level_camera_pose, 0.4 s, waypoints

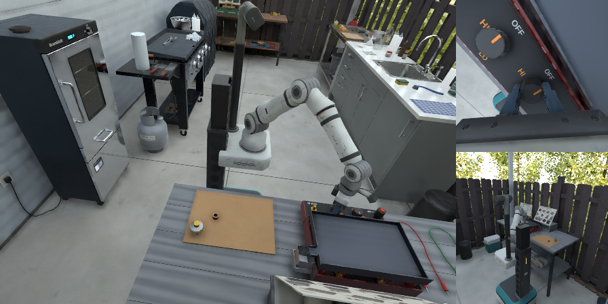R 510 794 632, 0 100 0, -60 0 -80, 36. Base. Camera 1726, 4 63 78, 100 -7 0
R627698408500600500440500420036 B500500500

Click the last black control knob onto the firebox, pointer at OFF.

R627699408500600500440500420001
